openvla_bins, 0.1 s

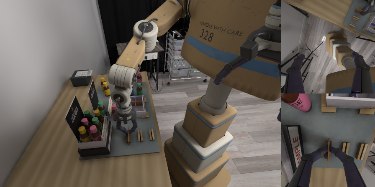R -59 178 658, 4 78 63, 100 -8 4, 0, tips 0 -7 147, 0 8 148. L 243 4 320, 5 78 63, -47 -54 70, 126, tips 0 75 146, 0 -74 147. Base. Camera 591, -4 -78 -63

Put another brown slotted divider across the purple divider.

128 126 127 128 128 128 0 128 131 126 128 123 126 128 128 128 128 128 128 255 128 128 128 128 128 128 128 128 128
